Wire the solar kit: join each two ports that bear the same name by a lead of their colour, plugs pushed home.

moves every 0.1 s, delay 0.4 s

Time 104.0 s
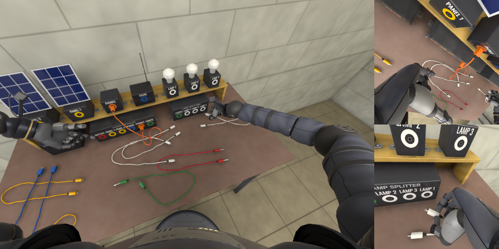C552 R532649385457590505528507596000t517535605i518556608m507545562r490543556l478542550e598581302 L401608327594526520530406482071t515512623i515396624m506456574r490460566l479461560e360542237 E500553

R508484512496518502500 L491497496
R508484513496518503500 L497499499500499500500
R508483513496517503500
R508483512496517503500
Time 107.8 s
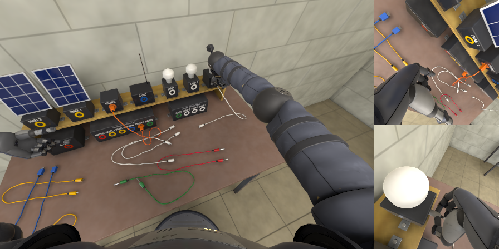C552 R539624418471593525592520533000t514536605i518557608m507545562r490543556l478542550e553566321 L388604322591525533531406486071t515512623i515396624m506456574r490460566l479461560e361534230 E500553

R501500497500500500500
R502500496
hold
R496499504500500500500
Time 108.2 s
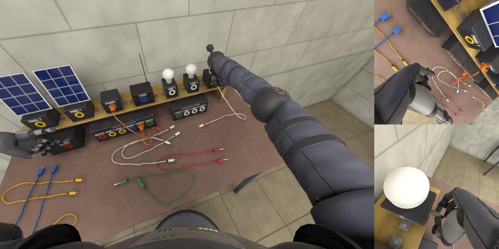C552 R539624418471592525592520533000t513536605i518557608m507545562r490543556l478542550e553566321 L388604322591525533531406486071t515512623i515396624m506456574r490460566l479461560e361534230 E500553

R494498508t503516491i504483490 L501500500
R497499505t502506498i501494497
R501500501t501499500i500501500
R500500499t501498500i500502499 L499501502
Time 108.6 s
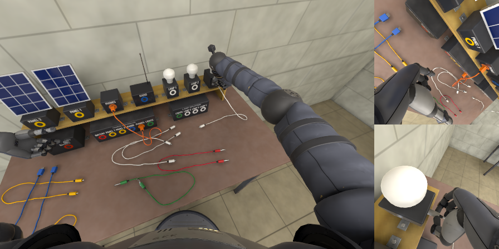C552 R540624415472592525593519533000t516536605i518556608m507545562r490543556l478542550e559567319 L388604321591525533531406486071t515512623i515396624m506456574r490460566l479461560e362534229 E500553

Rt501496501i500502499
R501500500t501495501i500503499
Rt501497500
Rt501500499i500503500m500499503r500499502l500499501
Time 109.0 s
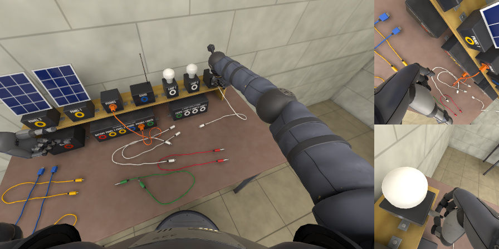C552 R540624416472592526593519532002t515535606i518558609m507545562r490543556l478542550e559567320 L388604322591525533531406486071t515512623i515396624m506456574r490460566l479461560e362534230 E500553

Rm500499506r500497503l501498505
Rt501501500r500498506l500499504 L503500501500501500500
Rm499500506r500499504l501498504 L508500503500503500500
Rm499500505l500499504 L515501507499507500500
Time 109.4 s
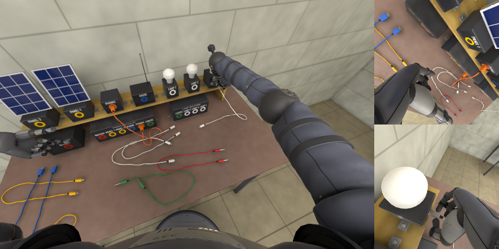C552 R540624416472592526593519533008t516530606i518561608m507545563r490543556l478542550e559567320 L388604321591525533531406486071t515512623i515396624m506456574r490460566l479461560e362534229 E500553

Rm500499505r500500502l501499504 L522503510499510500500
Rr500500502l500500503 L527504513499512500500
Rr500500502 L533504514499514501500
Rr500500502 L536505514499515501500
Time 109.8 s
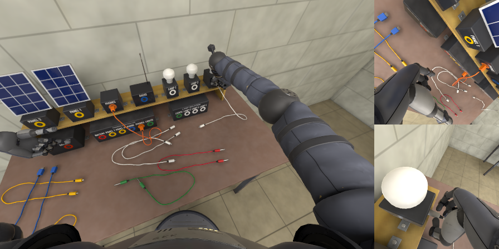C552 R540624416472592526593519533007t517531606i518563608m506544570r490540562l479539556e559567320 L390604322592525530531406485071t515512623i515396624m506456574r490460566l479461560e361536231 E500553

Rr500500502 L538505514500515500500
L537505514501514500500e502531527
Re500497501 L534505513501512500500e503538523
L530505511501509500500e506542518
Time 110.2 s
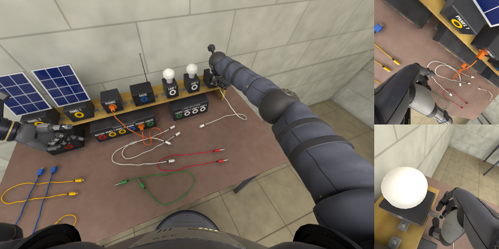C552 R540624416472592526593519533007t517531606i518563608m506543574r490540564l478539559e560567319 L403606327596526511528406481071t515512623i515396624m506456574r490460566l479461560e360545241 E500553

L526507510502507500500e509548514
L520506510e512548511
L512505509502500499500e513542506
L506507507501498499500e514540502
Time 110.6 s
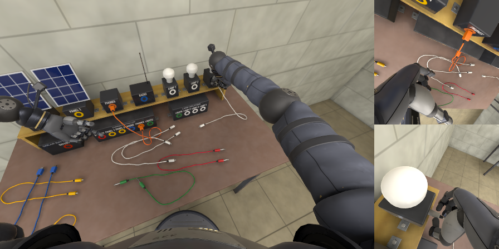C552 R540624416472592526593519533007t517531606i518563608m506543574r490540566l478539559e560566319 L416607331596526495524406476071t515512623i515396624m506456574r490460566l479461560e360555249 E500553

L501507505500496499500e515537499
L498507503499495500500e514531497
L496507502499495500500e512525496
L496507501499495500500e510520496
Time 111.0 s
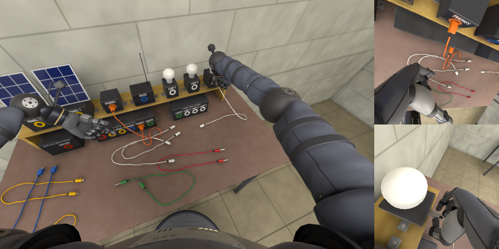C552 R540624416472592526593519533007t517531606i518563608m506543574r490540566l478539559e560566320 L425611335596526489522407472071t515512623i515396624m506456574r490460566l479461560e365575254 E500553

L496505500499496500500e508514496
L498503500
hold
hold
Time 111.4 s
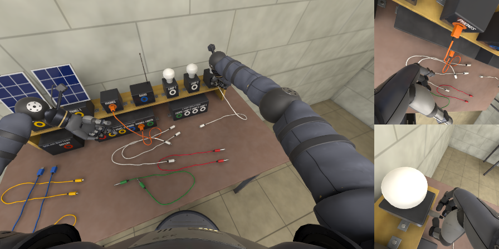C552 R540623416472592526593519533007t517531606i518563608m506543574r490540566l478539559e560566320 L424614337597526496524406475071t515512623i515396624m506456574r490460566l479461560e372591252 E500553

R500498499
R502490498500499500500
R504481495500497500500
R507478487501492499500
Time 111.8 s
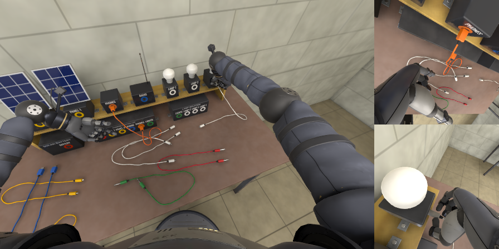C552 R540624416472592526593519533007t517531606i518563608m506543574r490540566l478539559e560566320 L423616337597525499524406476071t515512623i515396624m506456574r490460566l479461560e373593252 E500553

R511481478501487499500t500497501i499502500
R513489471501483499500
R512497468502481499500t500498500
R511502467502481499500
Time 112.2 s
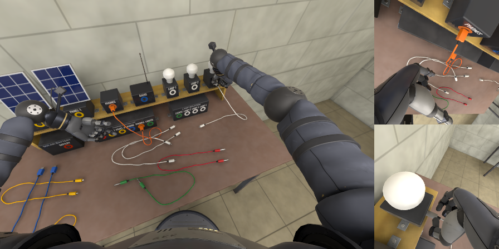C552 R541620415471592525592519534007t517531606i518563608m506543574r490540566l478539559e564565319 L423616337597525499524406476071t515512623i515396624m506456574r490460566l479461560e373593252 E500553

R510502468501481499500e544501477
R509503468501481500500e540500476
R508503469502481500500e537501474
R505504471502481500500e531500476
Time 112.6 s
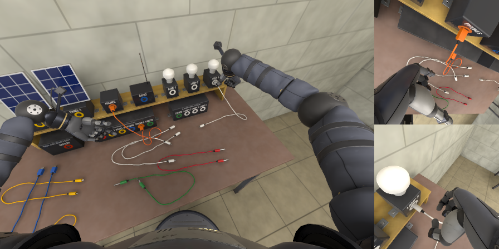C552 R546615402468592520580515558011t517528606i517565608m506543574r490540566l478539559e592567311 L423615337597526499524406476071t515512623i515396624m506456574r490460566l479461560e373593252 E500553

R501506473502481500500
R495507477502481500500
R489509481502481500500
R483511484502481500500
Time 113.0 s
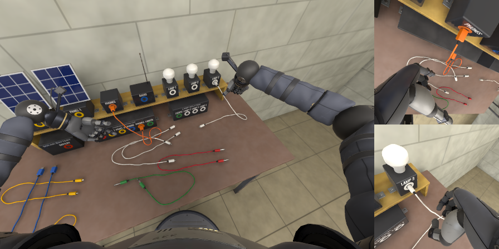C552 R549616388464592513561513578011t517528606i517565608m506543574r490540566l478539559e607567300 L423615337597526499524406476071t515512623i515396624m506456574r490460566l479461560e373593252 E500553

R478513487502481500500
R475515490502481501500
R474516492502481501500
R477519495502481501500e493505505
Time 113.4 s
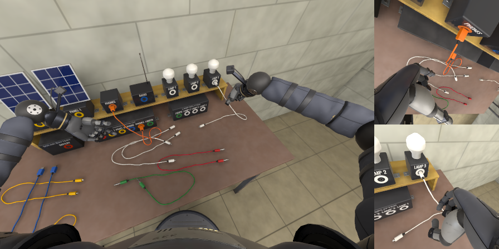C552 R546619378462592506537509593011t517528606i517565608m506543574r490540566l478539559e613568294 L423615337597526499524406476071t515512623i515396624m506456574r490460566l479461560e373593252 E500553

R480522497502481501500e492505506
R485524501503482502500e491507506
R487527503502481502500
R490529506502481501500
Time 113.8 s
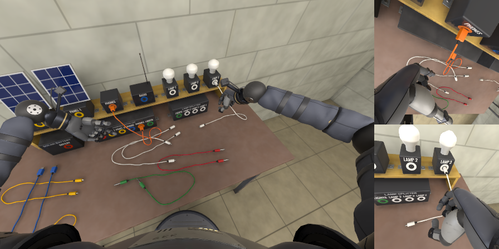C552 R535626373461592497509507599011t517528606i517565608m506543574r490540566l478539559e611571296 L423615337597526499524406476071t515512623i515396624m506456574r490460566l479461560e373593252 E500553

R492530508502482501500
R494531508502483502500
R495530507502484502500
R497526504502489501500
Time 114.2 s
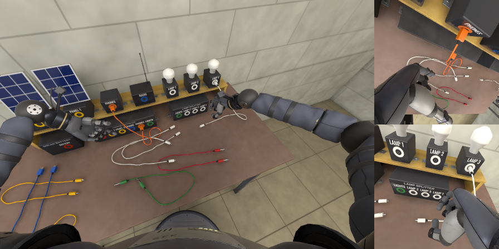C552 R529635373460591490484504599011t517528606i517565608m506543574r490540566l478539559e607573298 L423615337597526499525406476071t515512623i515396624m506456574r490460566l479461560e373593252 E500553

R498520501501493500500
R500512500
hold
hold
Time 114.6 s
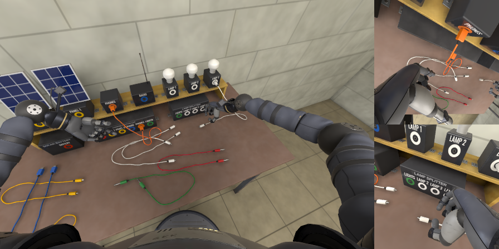C552 R526650377462591481457501591011t517528606i517565608m506543574r490540566l478539559e597583301 L423615337597526499525406476071t515512623i515396624m506456574r490460566l479461560e373592252 E500553

hold
R496505498
R493510496
R491514495500500501500
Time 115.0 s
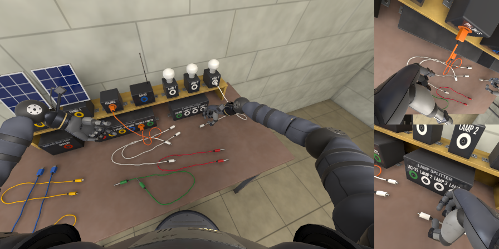C552 R526654377463591480454500589011t517528606i517565608m506543574r490540566l478539559e595585301 L423615337597526499525406476071t515512623i515396624m506456574r490460566l479461560e373593252 E500553

R491515495
R493514496
R496510498
R498506499
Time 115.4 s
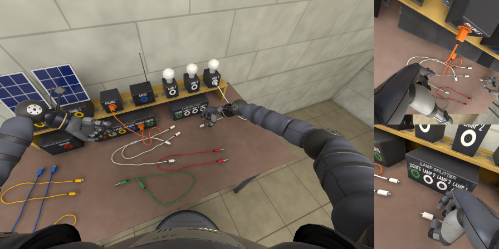C552 R524657376463591480454500589011t517528606i517565608m506543574r490540566l478539559e594586301 L423615337597526499525406476071t515512623i515396624m506456574r490460566l479461560e373593252 E500553

R499504499
hold
hold
Rt501504500i501495500
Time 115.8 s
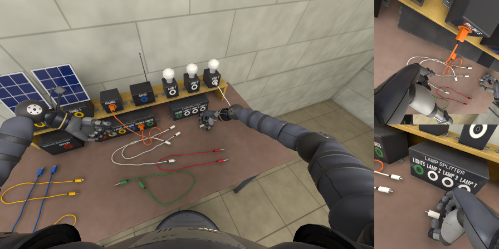C552 R521662375462590480454500589011t517528606i517565608m506543574r490540566l478539559e591590301 L423615337597526499524406476071t515512623i515396624m506456574r490460566l479461560e373593252 E500553

Rt501505500
Rt500504500i500495500
Ri501495500
Rt500502500i501495500
Rt500499500i500499499
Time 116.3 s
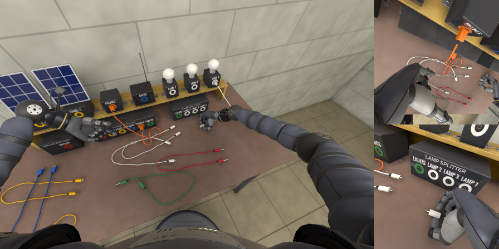C552 R521663374462590481454500589006t518531606i518561608m506543574r490540566l478539559e591590301 L423615337597526499524406476071t515512623i515396624m506456574r490460566l479461560e373593252 E500553

Rt501506496i501493495m500500499r500500499l501500499
Rt502515491i503486490m500500497r500500497l501500497
Rt503520488i504482487
R500500500i504483488m500500497r500500497l501500497
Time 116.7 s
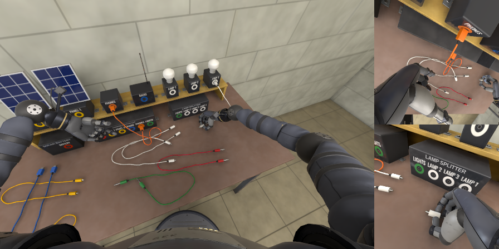C552 R521663374462590481454500589003t518533607i519558609m506543574r490540566l478539559e591590301 L423615337597526499524406476071t515512623i515396624m506456574r490460566l479461560e373593252 E500553

Rt502520489i504481488m500500497r500500497
Rt502518490i504482489m500500497l500500498
Rt501514493i503485492m500500497r500500497l500500498
R500499500t501509495i502490494m500500497l500500498
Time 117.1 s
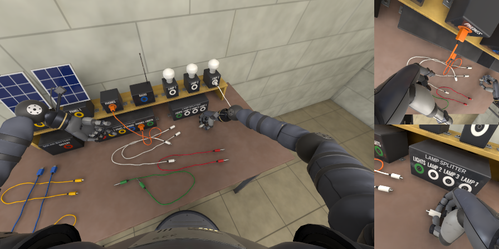C552 R521663374462591481454500589000t518535605i519557607m507543571r490540562l479539556e591590301 L423615337597526499524406476071t515512623i515396624m506456574r490460566l479461560e373593252 E500553

R500494500500503500500t501508496i502491495m500500497r500501497l500501498
R500488500499507499500m500500497l500501498e510484504
R501484500498511498500t501509495
R500483500497515499500i502490495m500501498r499501499l500501499
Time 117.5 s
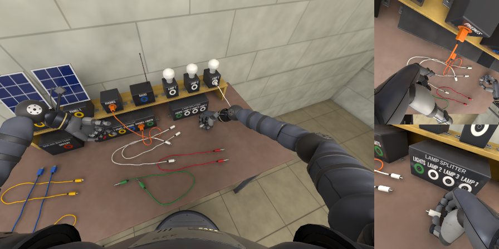C552 R521663374462590481454500589000t518535606i519557608m507543567r490540559l479539554e591590301 L423615337597526499524406476071t515512623i515396624m506456574r490460566l479461560e373593252 E500553

R499486500496517499500t501510495
R498489500496518499500t501512493i501488492m500501499r500501499l500501499
R498493500496519500500r500502499
R499494501496519500500t502514493i500486492
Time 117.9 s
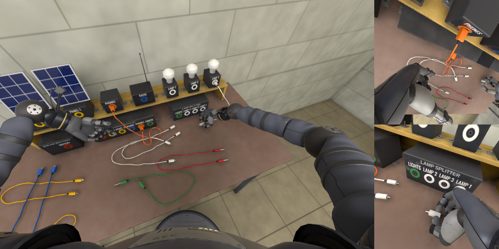C552 R521657375461591484468503595001t518535606i520557608m507544564r490541557l479540552e596583302 L423615337597526499524406476071t515512623i515396624m506456574r490460566l479461560e373593252 E500553

R499496501496519500500
R498496501496518500500e495505500
R497498501496518500500e494504501
R498498502497518501500
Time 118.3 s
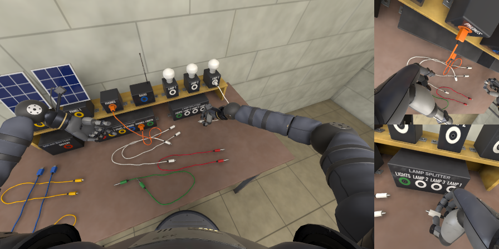C552 R520653375458590490495509599001t518535606i519556607m507545563r490543556l478541551e597582302 L423615337597526499524406476071t515512623i515396624m506456574r490460566l479461560e373593252 E500553

R498500501497518501500
R498500501496519501500
R498501500496518501500
R497501500497518501500
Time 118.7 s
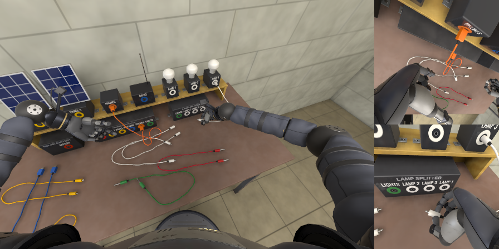C552 R519652376456590497521514597001t518535606i520556608m507545563r490543556l478541551e595585302 L423616337597526499524406476071t515512623i515396624m506456574r490460566l479461560e373593252 E500553

R498503501497518502500e488505504
R497504501496518502500
R498504501497518502500
R497504501497518502500
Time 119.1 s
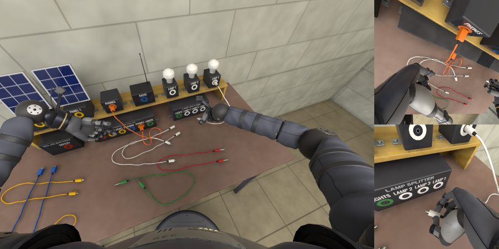C552 R519652377455589505546519586001t518535606i520556608m507545563r490543556l478541551e590588302 L423616337597526499524406476071t515512623i515396624m506456574r490460566l479461560e373593252 E500553

R498504502497518502500
R497503503498518503500
R496503504498518503500
R497502507498518503500
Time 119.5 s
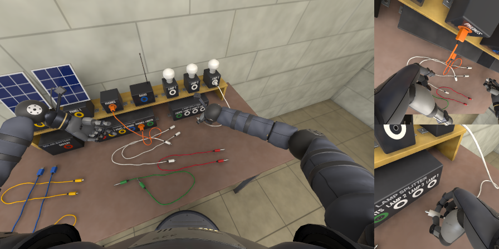C552 R517654377454588513567525570001t518535606i520556608m507545563r490543556l478541551e585591303 L423615337597526499525406476071t515512623i515396624m506456574r490460566l479461560e373593252 E500553

R496501509498516503500e481500506
R495501510498514502500
R496500508499511501500
R498500505500508501500
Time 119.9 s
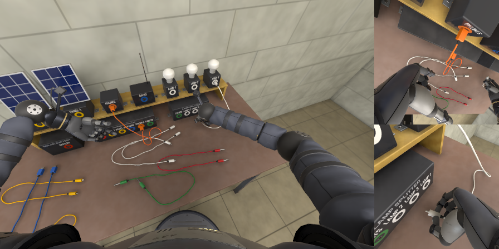C552 R516655380455586522582531549001t518535606i520556608m507545563r490543556l478541551e577594304 L423615337597526499525406476071t515512623i515396624m506456574r490460566l479461560e373593252 E500553

R500499503
hold
hold
R500500500
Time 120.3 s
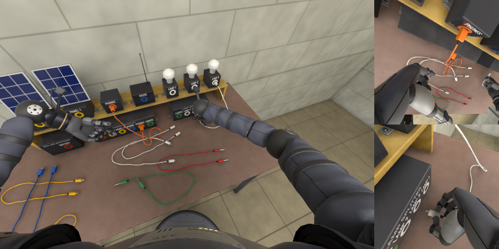C552 R515656383457586529588533533001t518535606i520556608m507545563r490543556l478541551e571594306 L423616337597526499524406476071t515512623i515396624m506456574r490460566l479461560e373593252 E500553

R500500501499500500500
R499500504496501499500
R498499507494502498500
R497499507494502498500
R497499507495502498500
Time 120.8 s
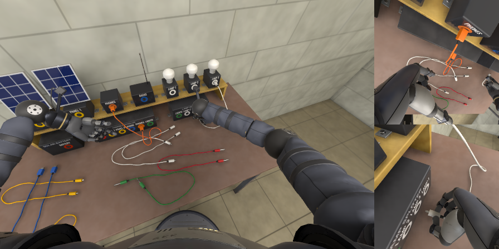C552 R515656384457585529588534533001t518535606i520556608m507545563r490543556l478541551e570594307 L423616337597526499524406476071t515512623i515396624m506456574r490460566l479461560e373593252 E500553

R497499506
R498499506
R498499507
R496499507
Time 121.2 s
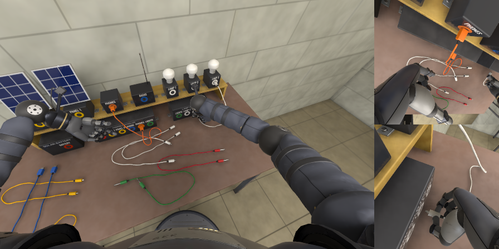C552 R514655386459588523590534528001t518535606i520556608m507545563r490543556l478541551e563591309 L423616337597526499524406476071t515512623i515396624m506456574r490460566l479461560e373593252 E500553

R495499507
R495498508t503516491i502485491
R494498507t504518490i503483489
R494498507t505520488i504481487
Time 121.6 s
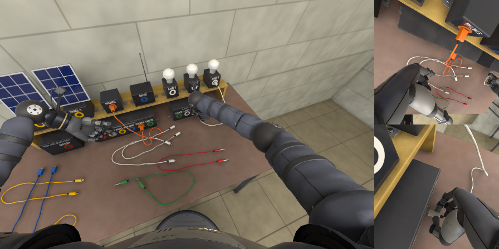C552 R513655389460589522590534527001t518535606i520556608m507545563r490543556l478541551e559590311 L423616337597526499525406476071t515512623i515396624m506456574r490460566l479461560e373593252 E500553

R493498508t506521487i505480486
R492498509
R491498510t504521487i505479485 L498501502
L498502502
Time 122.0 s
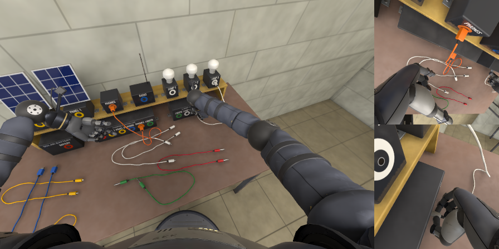C552 R512655391461589522590534526000t516535606i518556608m507545563r490543556l478541551e556589312 L423615337597526499525406476071t515512623i515396624m506456574r490460566l479461560e373593252 E500553

hold
hold
R496499502500499500500
R500500497500500500500
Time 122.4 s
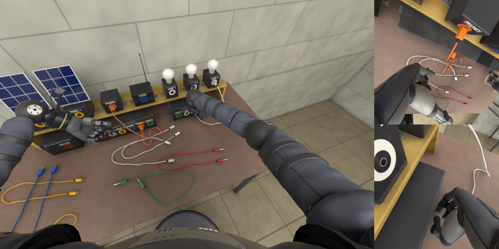C552 R511655392461589522591534526000t515536605i518557608m507545563r490543556l478541551e554589313 L423615337597526499525406476071t515512623i515396624m506456574r490460566l479461560e372593253 E500553

R501500497
L500500500
R496499504
R493499508t503516490i504483489 L501499500
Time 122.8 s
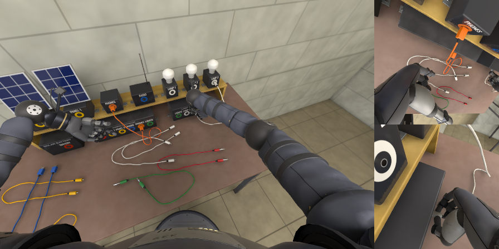C552 R512655391461589523591534526000t516536606i518557608m507545563r490543556l478541551e556589312 L423615337597526499525406476071t515512623i515396624m506456574r490460566l479461560e373593252 E500553

R496499505t501506497i501494497
R499500501t501499500i500501500
R500500500t501497500i500502500 L498502502
Rt501496501i500502500
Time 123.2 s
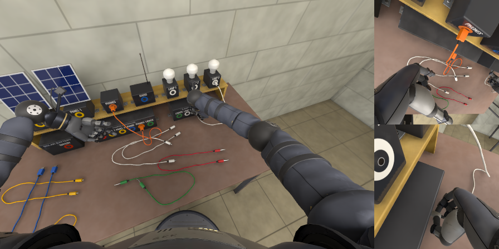C552 R512655391461589522591533525000t516536606i518557608m507545563r490543556l478541551e556589311 L423615337597526499525406476071t515512623i515396624m506456574r490460566l479461560e373593252 E500553

Rt501495502i500503500
Rt501498500
Rt500500499
Rt500501499i499502499m500499504r500499502l500499501
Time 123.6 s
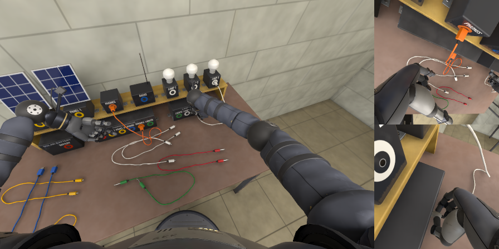C552 R512655391461589522591534525004t516533606i518559609m507545563r490543556l478541551e557589311 L423616337597526499524406476071t515512623i515396624m506456574r490460566l479461560e373593252 E500553

Rm500499506r500498506l501498505
R501501499t501500500m500500506r500499505l500499504
Rm500500506r500499503l501498503
Ri500499500m500500505r500500502l500499504
